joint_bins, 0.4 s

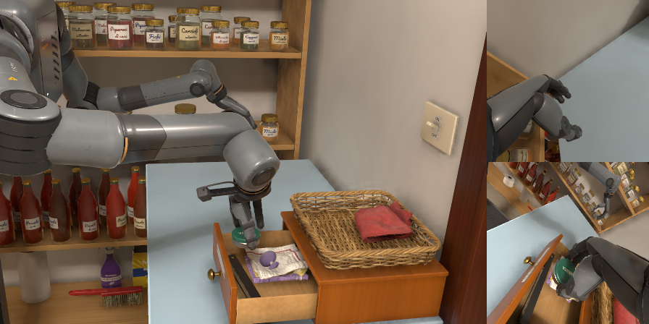R joints 28 77 -39 108 108 -56 -73, 514 -271 138, 19 1 -98, -2 100 0, 48, tips 16 16 123, 27 81 124, 6 79 124, -15 74 121. L joints 8 34 -8 105 21 -72 25, 586 343 126, 0 -1 -100, -99 -12 0, 62, tips 17 -7 123, 27 -86 124, 6 -86 125, -16 -86 121. Torso joints 690. Base. Camera 342 -1144 630, 17 92 -36, 99 -16 4

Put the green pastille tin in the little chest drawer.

141 110 120 88 132 116 104 88 128 128 128 128 128 128 128 128 128 128 128 128 128 128 128 128 128 128 128 165 128 128 128 128 128 128 128 128 128 128 128 128 128 128 128 128
